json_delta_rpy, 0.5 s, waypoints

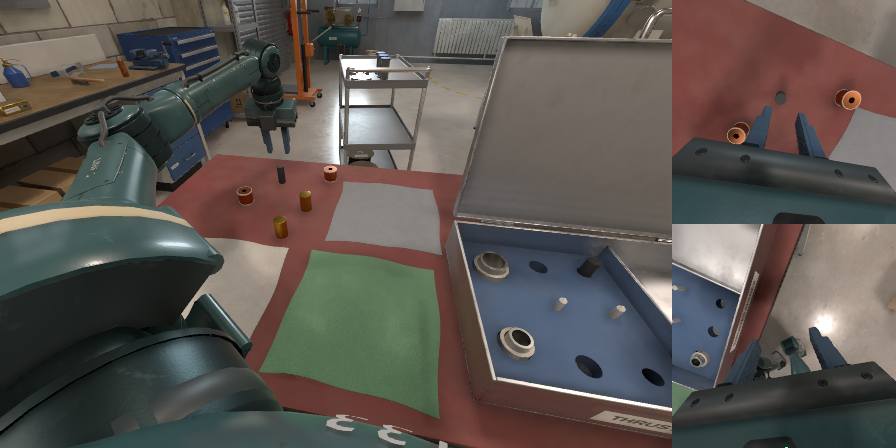R 359 -257 170, 17 -6 -98, -35 -94 -1, 68. L 476 620 114, 14 14 -98, 64 -77 -1, 34. Base. Head 43 40. Camera 92 58 416, 56 52 -64, 68 -73 0

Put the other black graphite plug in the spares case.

{"right": {"position": {"x": -0.3, "y": -0.3, "z": 0.0}}, "left": {"position": {"x": 3.4, "y": 6.0, "z": -3.0}, "rotation": {"roll": 0.1, "pitch": 0.0, "yaw": 0.7}}, "base": {"forward": -0.1, "left": 0.0, "turn_left": 0.0}, "head": {"pan": -0.1, "tilt": 0.0}}
